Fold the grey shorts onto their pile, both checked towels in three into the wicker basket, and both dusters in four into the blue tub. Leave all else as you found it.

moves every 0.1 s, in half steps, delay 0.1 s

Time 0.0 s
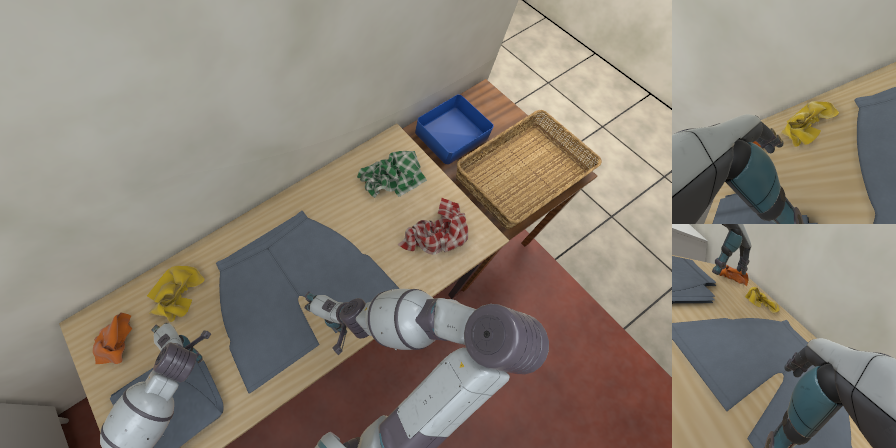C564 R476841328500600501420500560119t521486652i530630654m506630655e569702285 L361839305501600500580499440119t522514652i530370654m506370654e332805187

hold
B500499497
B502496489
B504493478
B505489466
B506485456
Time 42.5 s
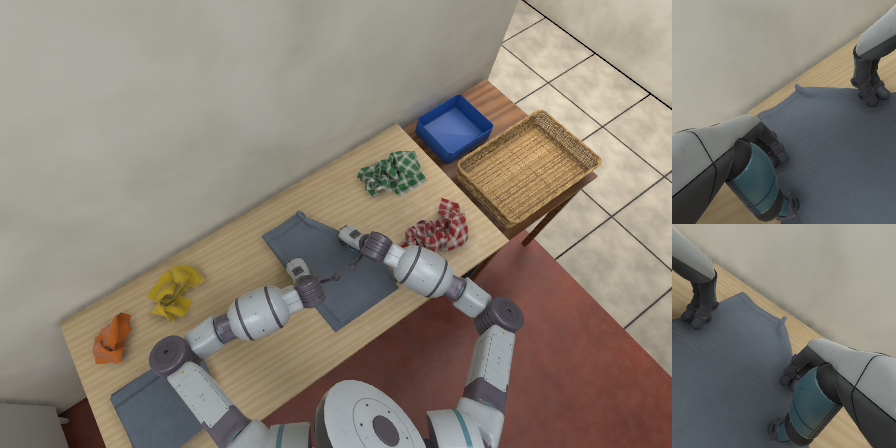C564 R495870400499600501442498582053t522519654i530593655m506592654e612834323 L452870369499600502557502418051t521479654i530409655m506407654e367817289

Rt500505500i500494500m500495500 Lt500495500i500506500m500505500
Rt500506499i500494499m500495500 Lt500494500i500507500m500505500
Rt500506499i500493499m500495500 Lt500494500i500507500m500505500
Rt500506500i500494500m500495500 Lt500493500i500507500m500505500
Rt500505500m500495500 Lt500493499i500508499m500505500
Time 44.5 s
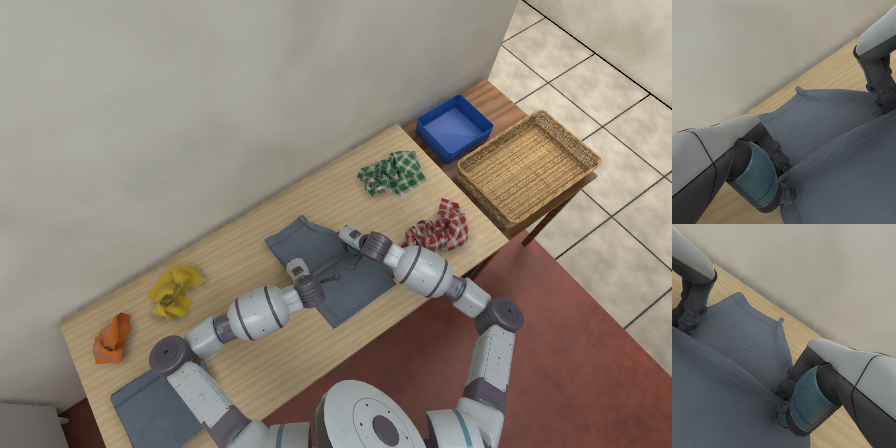C564 R495870400498600502442498582008t522535653i530563655m506564655e612834323 L451870369499600502558503418012t521466654i530434656m506433655e367817289

Rt504537487i498477489m501491494 Lt504462485i498524488m500512494
Rt504538485i498475488m501490495
R500506502500500498500t504538485m501489495
Li497525488
Rt504539484m501488494 Lt504464486m502510496
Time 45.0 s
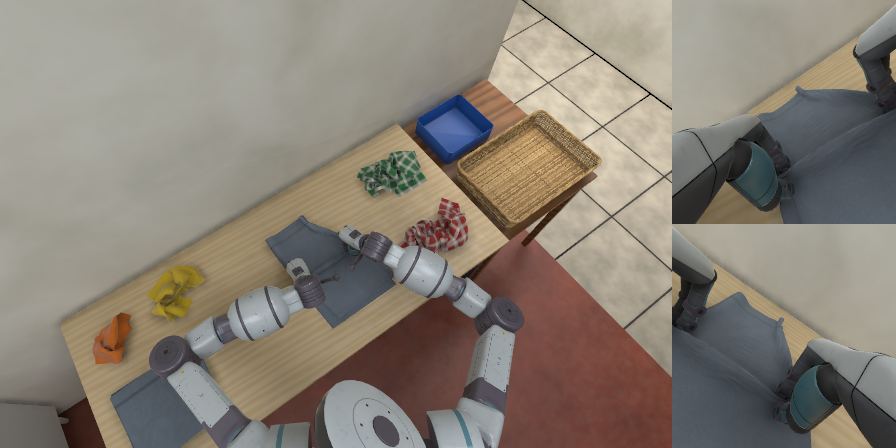C564 R495870400499600502442498582002t522539653i530561654m506563654e612834324 L452870369499600502558502418003t521460653i531438655m505436653e367818289

R500504502 L498504502
R500492502 L498492502t504463485m501511495
R500478502 L500480500498500498500t504462485i497525488
R500466500 L500466500
R500456500e500476512 L500456500m502511495
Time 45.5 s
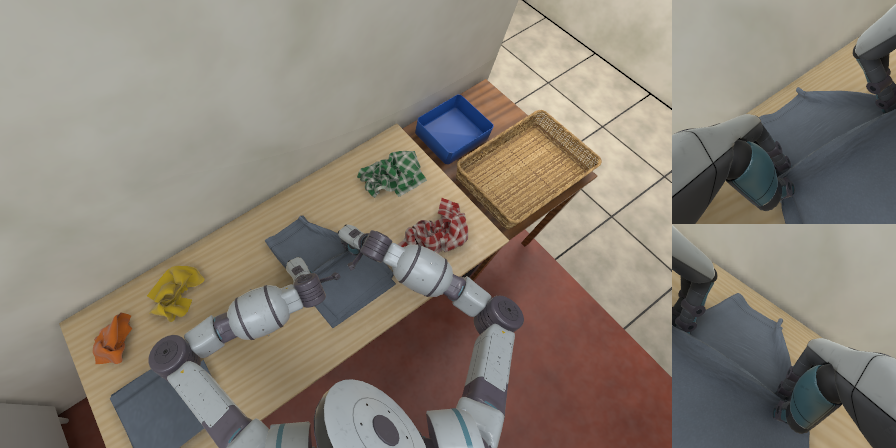C564 R495868400499600501442498582002t522540654i530561655m508563654e612833324 L452868369499600501558502418003t521460653i531438655m505437654e367817290

R500452500e500472514 L500452500t505462485m502512495
R500452500498500498500 L500454500m502512494
R500456500 L500454498498500500500t505461484e497476509
R500454500 L500454500m501513493e495472509
R500460500 L500460500498500498500
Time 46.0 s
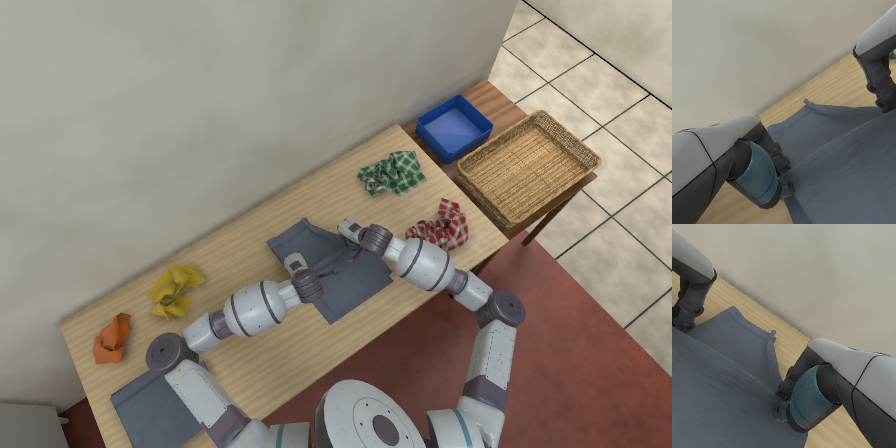C564 R495856400500600501442499582002t522540653i530561654m508563654e611827327 L452856369499600501558501418002t521460653i530438655m506436655e366812291

R500464500 L500466500
R500480500 L500480500
L500492500m504512494
hold
hold
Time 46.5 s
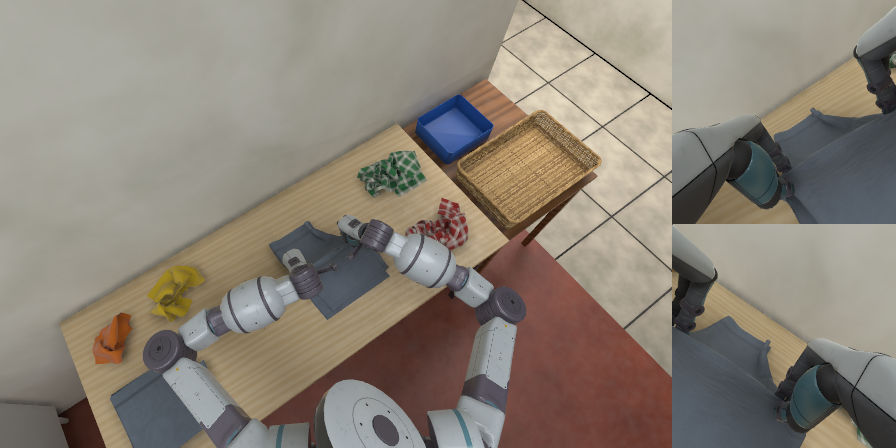C564 R495849400500600500442500582002t522540653i530561654m508563654e611824329 L452849369500600500558500418002t521460653i530438655m504437654e366809293

hold
Lm501513493
R500492500 L500492500
R500478500 L500478500
R500460500 L500460500
R500446500 L500444498
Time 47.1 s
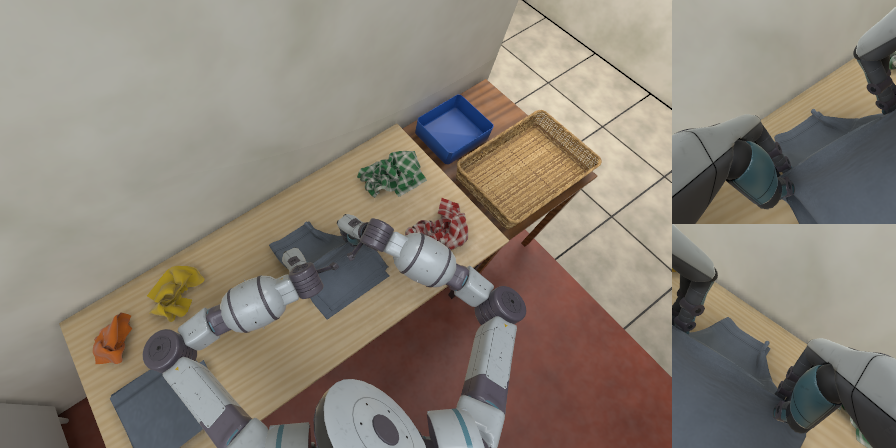C564 R495847400500600500442500582002t522540653i530561654m508563654e611823329 L452847369500600500558500418002t521460653i530438655m505437655e366808293

R500436498 L500432498e502468512
R500430498 L498428498e498444512
R500426500 L500426498e494420511
R500428500 L500428498e491406507
R502428500 L500428500e495404505
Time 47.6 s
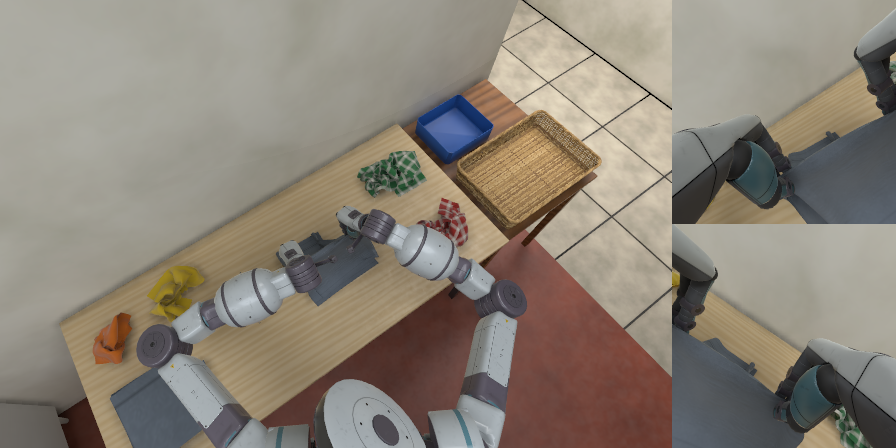C564 R495830400500600501442499582002t522540653i530561654m508563654e609816333 L451830369500600500558500418002t521460653i530438655m505437655e366796296

R502430500 L500428500498502500500e496406501
R505426503500506500500 L501426506498506500500e498418498
R513426504500512500500 L502426516500510500500e500446500
R521428507500516498500e500454512 L506430527500514500500e507464505
R528432510500516498500 L510434537500516500500
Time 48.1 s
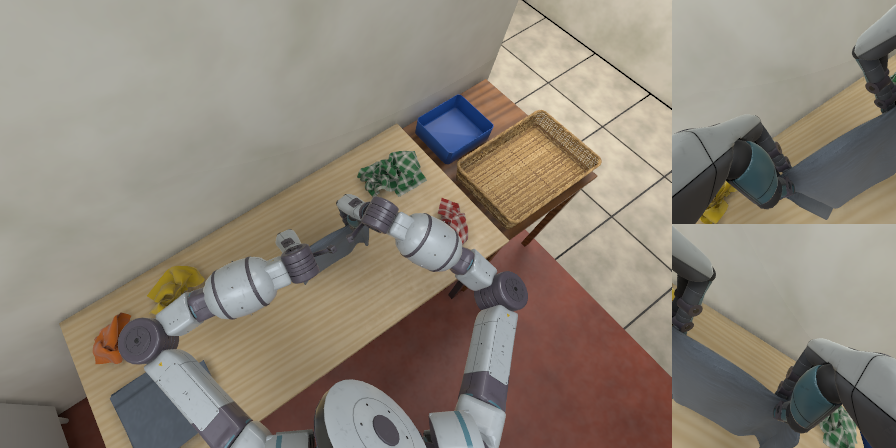C564 R496811400499600500446499584002t522540653i530561654m508563654e607806337 L452811370500600500554500416002t521460653i530438655m505437655e365775296

R532442511500518500500 L513444543500518500500
R534460509500520500500 L515458542500520500500
R536470509500524500500 L517470544500524500500
R538474510500524500500 L521476547502526500500
R540478510500524500500 L524478551502526498500e517490516
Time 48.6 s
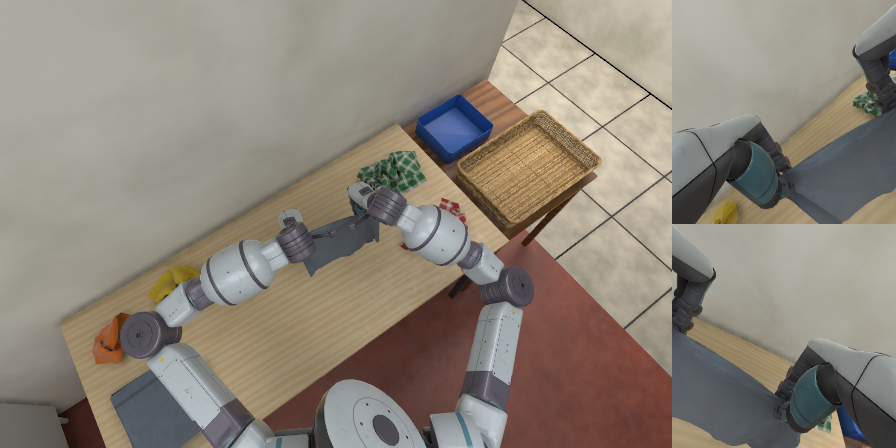C564 R505798402500600500462500592002t521540653i530561654m508563654e609797338 L456798381499600499539499408002t522460653i530438655m505437655e369769300

R542482510500524498500 L528480552502526498500
R544484508500524498500 L531482556502524500500
R544492508500524498500 L533492556500524500500
R540492508500520500500 L530494552502522500500e529518530
R531496507500516500500 L524498541502516500500
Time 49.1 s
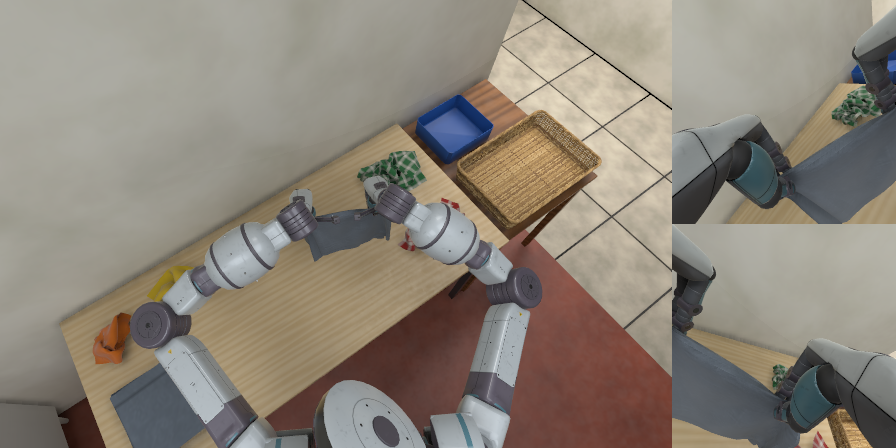C564 R516793405500600500483500599002t521540653i530561654m508563654e613794336 L463793395500600499517499401002t522460653i530438655m505438654e375768306

R519498503500510498500 L514502526502510500500
hold
hold
hold
hold
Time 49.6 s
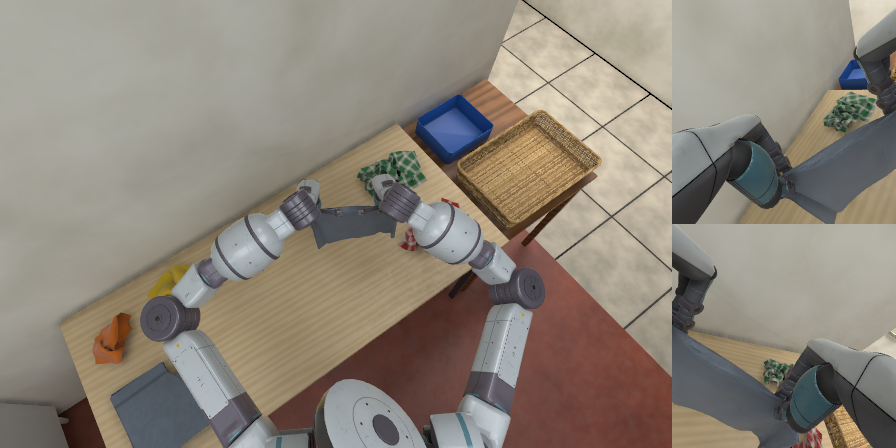C564 R520793405500600500491500600001t521540653i530561654m508563654e614794336 L467792401500600500509500400002t523460653i530438655m505438654e379770310

hold
hold
hold
hold
hold
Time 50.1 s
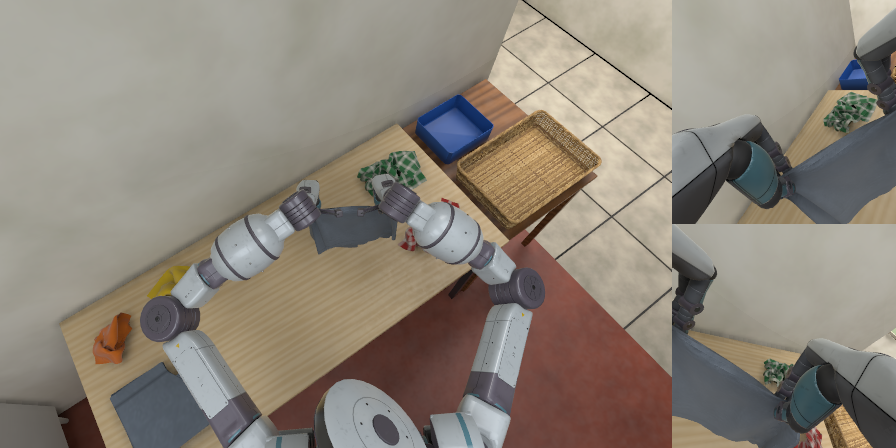C564 R520793405500600500491500600001t521540653i530561654m508563654e614794336 L467793401500600500509500400002t523460653i530438655m505438654e379770310

hold
hold
hold
L500498500
hold
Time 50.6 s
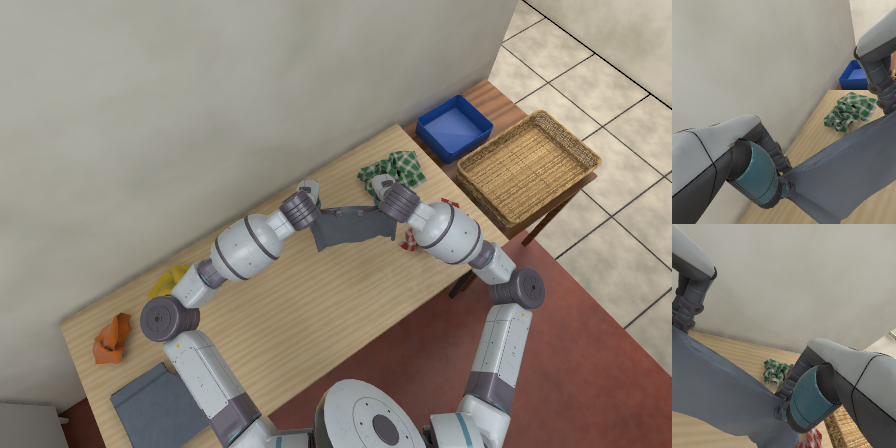C564 R520793405500600500491500600001t521540653i530561654m508563654e614794336 L467793401500600500509500400002t523460653i530438655m505438654e379770310

hold
hold
hold
hold
hold
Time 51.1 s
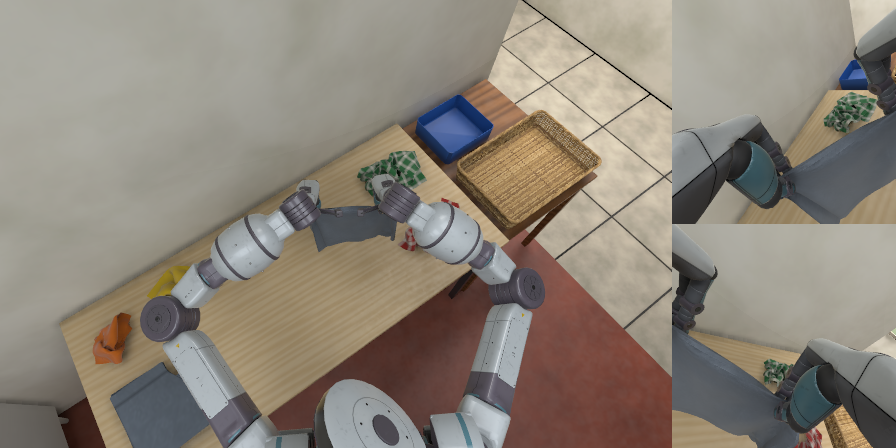C564 R520793405500600500491500600001t521540653i530561654m508563654e614794336 L467793401500600500509500400002t523460653i530438655m505438654e379770310

hold
hold
hold
hold
hold
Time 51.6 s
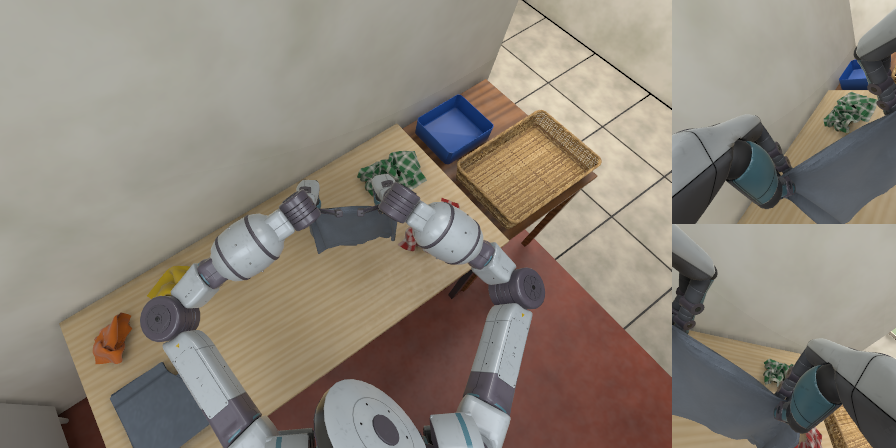C564 R520793405500600500491500600001t521540653i530561654m508563654e614794336 L467793401500600500509500400002t523460653i530438655m505438654e379770310

hold
hold
hold
hold
hold
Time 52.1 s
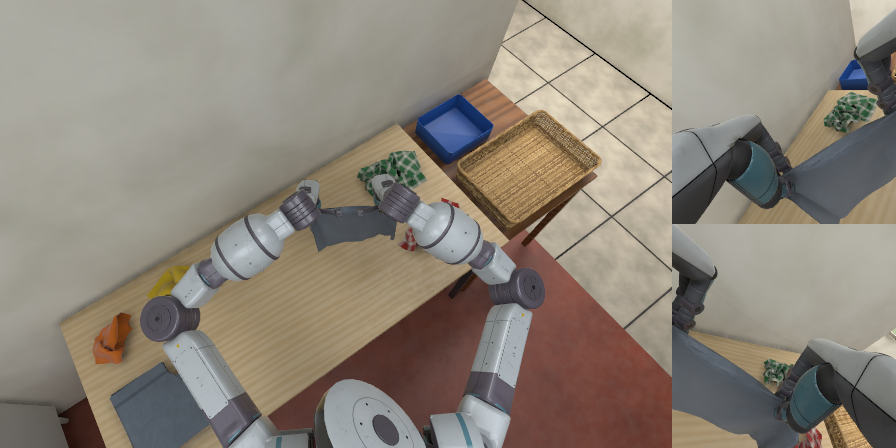C564 R520793405500600500491500600001t521540653i530561654m508563654e614794336 L467793401500600500509500400002t523460653i530438655m505438654e379770310

hold
hold
hold
B498502502
B495505505
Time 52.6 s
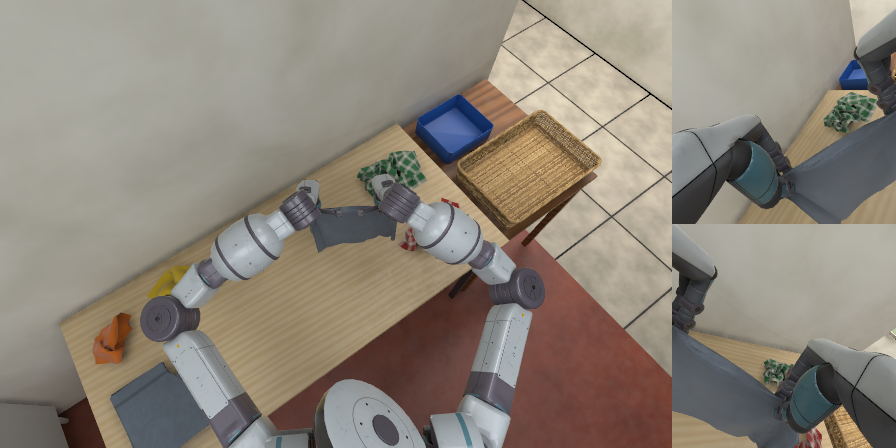C564 R520793405500600500491500600001t521540653i530561654m508563654e614794336 L467793401500600500509500400002t523460653i530438655m505438654e379770310

B491509508
B487513511
B483517514
B480520517
B477523520
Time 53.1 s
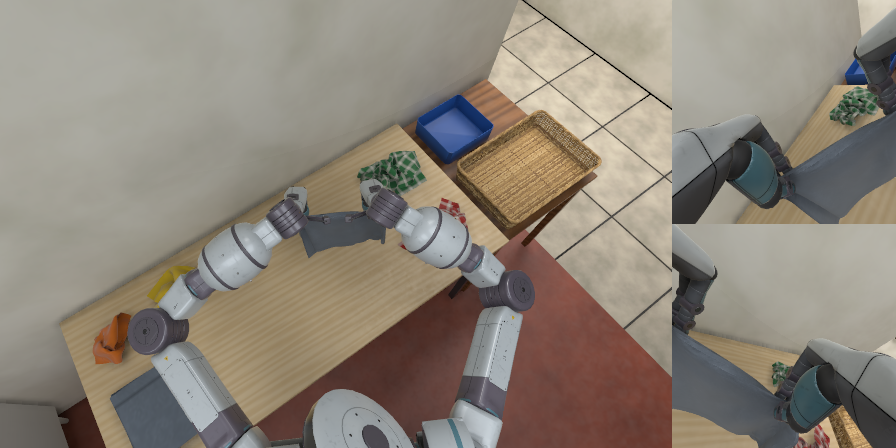C564 R509793400500600500488500599001t521540653i530561654m508563654e605794333 L456793394500600500512500401002t523460653i530438655m505438654e371770300

B474526522
B472529524
B469531527
B467533529
B465534530
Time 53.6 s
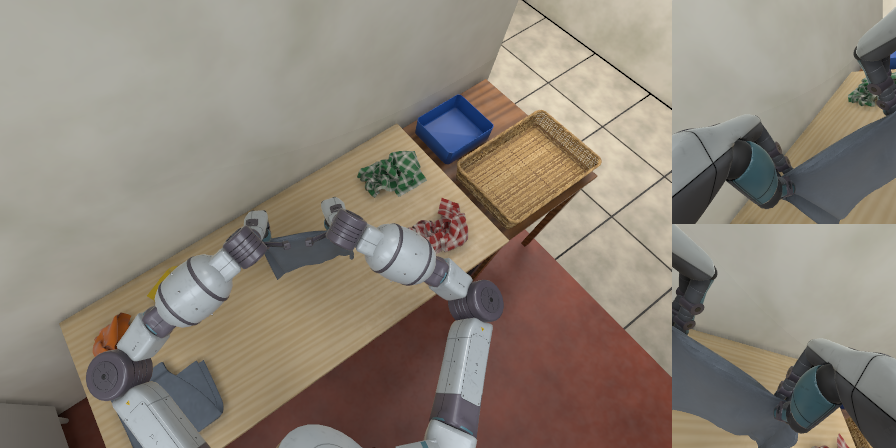C564 R480793384500600500480500598002t521540653i530561654m508563654e581794325 L427793373500600500521500402002t522460653i530438655m505438654e350770272

B463536531
B462537533
B461538533
B460538534
B460539534
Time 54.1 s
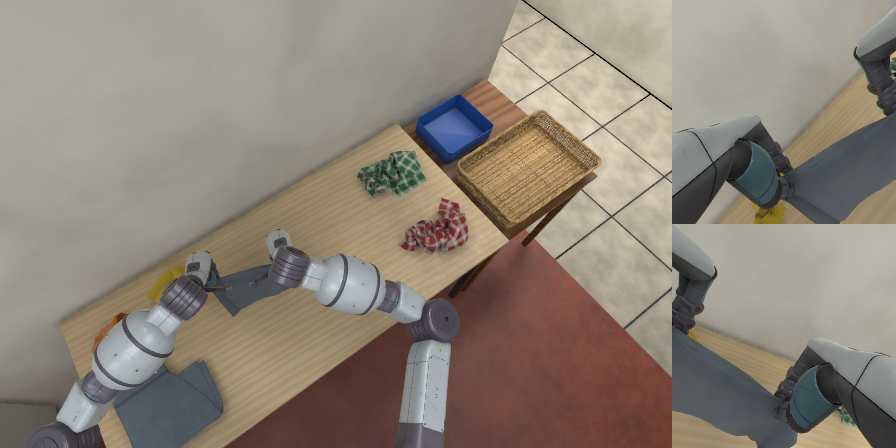C564 R442793357500600500468500595002t521540653i530561654m508563654e549794311 L391793340500600500532500405002t522460653i530438655m505438654e327770231

B461538534
B462538533
B462537532
B463536531
B465534530
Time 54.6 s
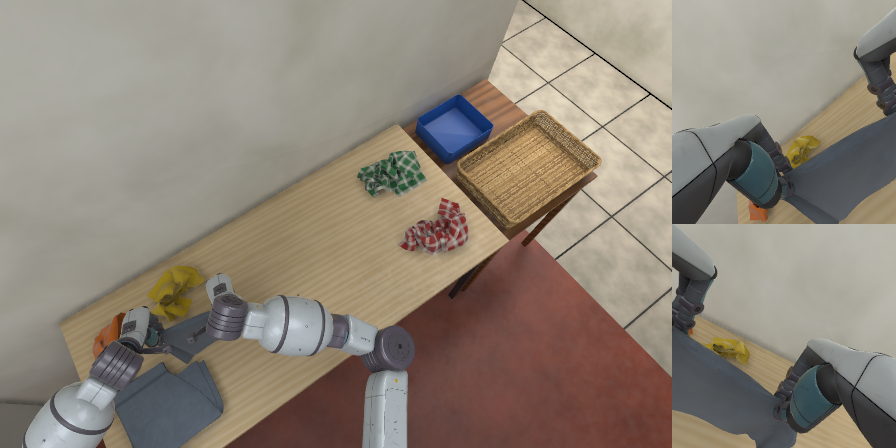C564 R406793324501600500457500590002t521540653i530561654m508563654e518794292 L358793301500600500543500410002t522460653i530438655m505438654e307770185

B468532528
B470530526
B472528524
B475525522
B478522519
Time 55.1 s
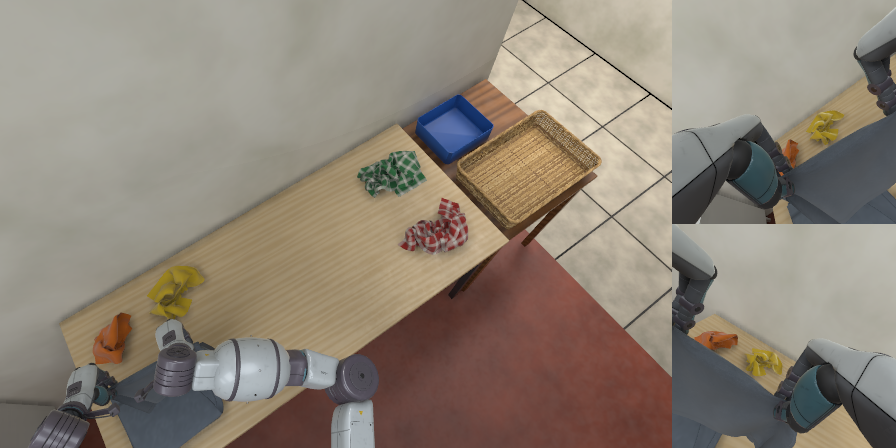C564 R379793294501600500448500585002t522540653i530561654m508563654e495794273 L334793266500600500552500415002t522460653i530438655m505438654e295770145

B481519516
B485515513
B489512510
B492508507
B495505504
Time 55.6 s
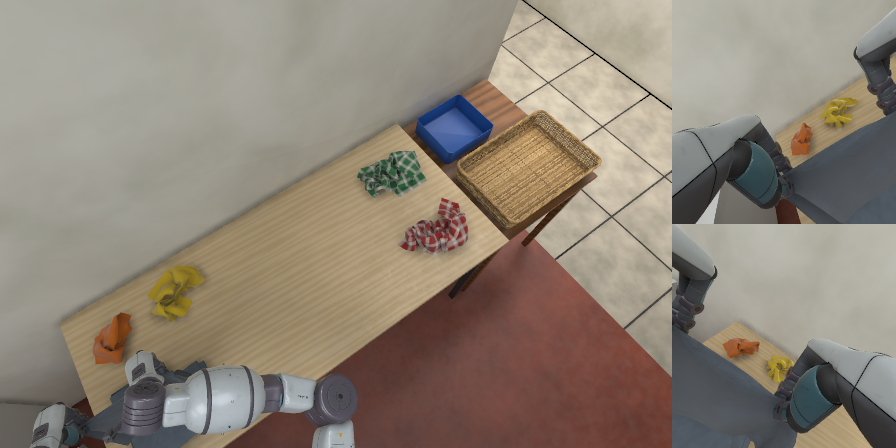C564 R366792275501600501443500582002t522540653i530561654m508563654e482794262 L322792245500600500557500418002t521460653i530438655m505437655e291770123

hold
hold
hold
hold
hold
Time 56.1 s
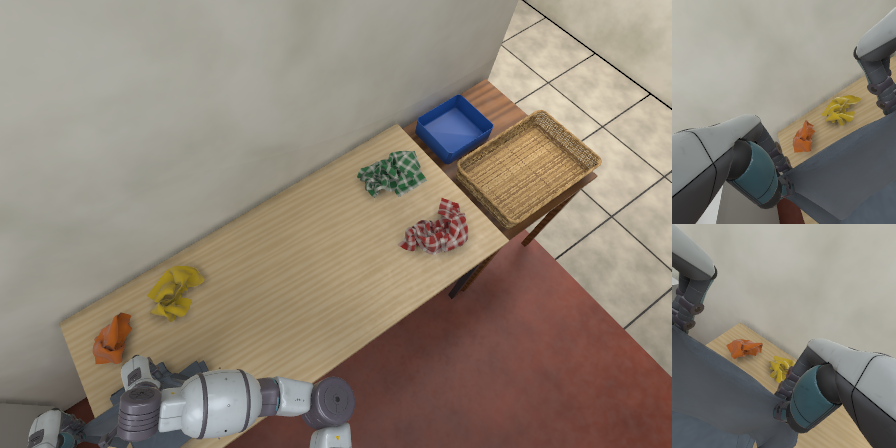C564 R365793274500600500443500582002t522540653i530561654m508563654e481794260 L321793243500600500557500418002t521460653i530438655m505437655e290770120

hold
hold
hold
hold
L500500500
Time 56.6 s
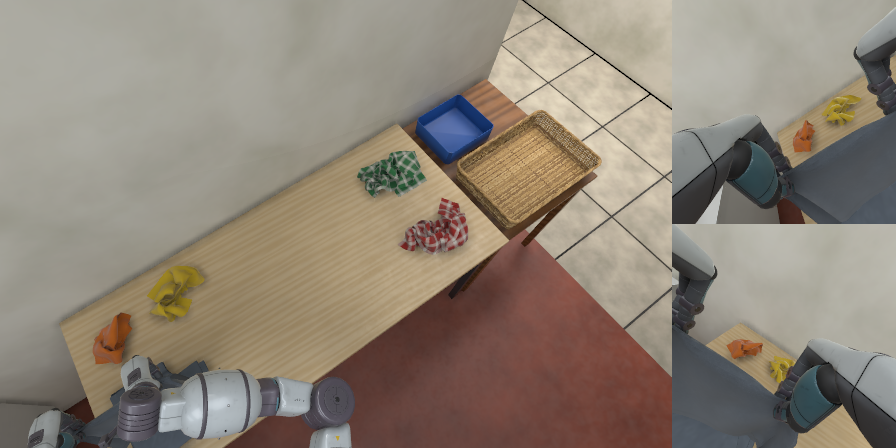C564 R365793274500600500443500582002t522540653i530561654m508563654e481794260 L321793243500600500558500418002t521460653i530438655m505437655e290770120

hold
hold
hold
hold
hold
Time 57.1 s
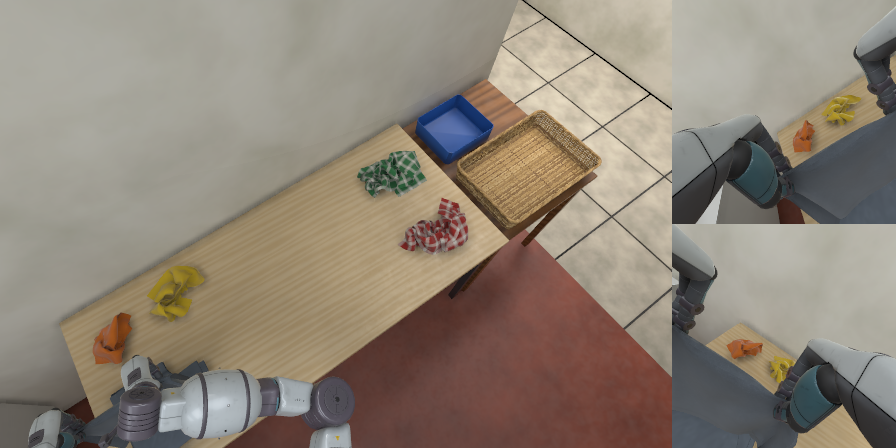C564 R365793274500600500443500582002t522540653i530561654m508563654e481794260 L321793243500600500558500418002t521460653i530438655m505437655e290770120

hold
hold
hold
hold
hold
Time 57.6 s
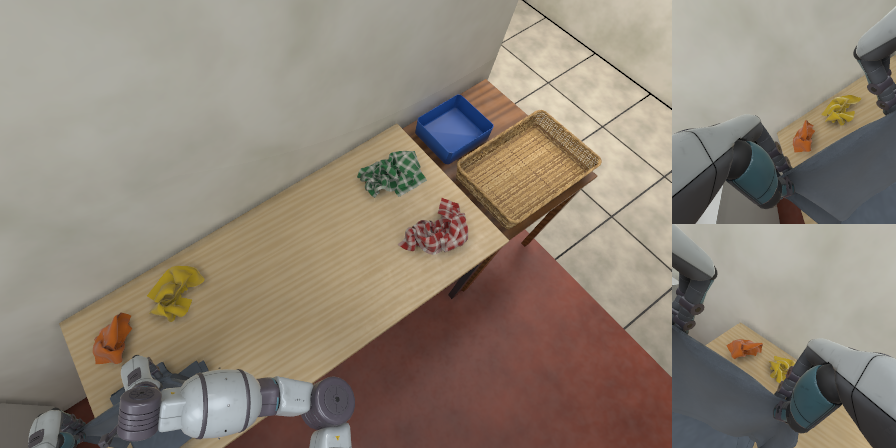C564 R365793274500600500443500582002t522540653i530561654m508563654e481794260 L321793243500600500558500418002t521460653i530438655m505437655e290770120

hold
hold
hold
hold
hold
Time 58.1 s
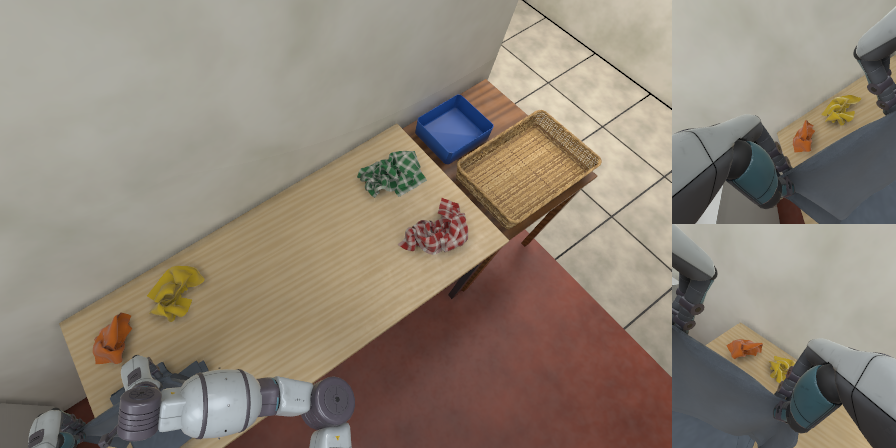C564 R365793274500600500443500582002t522540653i530561654m508563654e481794260 L321793243500600500558500418002t521460653i530438655m505437655e290770120

hold
hold
hold
hold
hold
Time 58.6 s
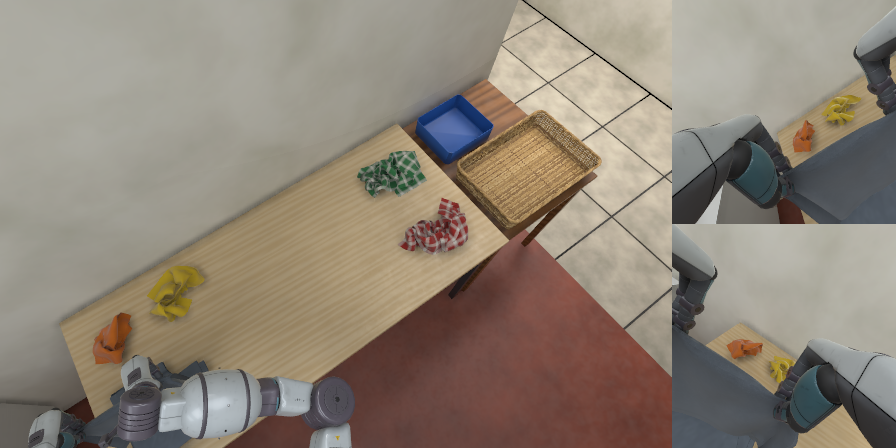C564 R365793274500600500443500582002t522540653i530561654m508563654e481794260 L321793243500600500558500418002t521460653i530438655m505437655e290770120

hold
R497500505 L497498505
R492500511 L492498511
R487500518 L487500518
R484500525 L483500523
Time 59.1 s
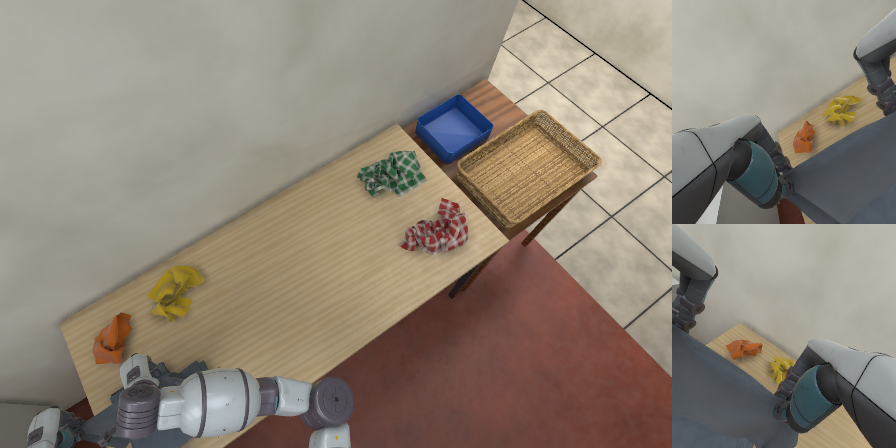C564 R364793275500600500443500582001t522540653i530561654m508563654e480794260 L320793244500600500558500418002t521460653i530438655m505437655e290770121

R480500529 L478500528
R479500532 L476500530
R477500534 L475500534
R475500534 L475500534
R475502536 L475500534e509492521
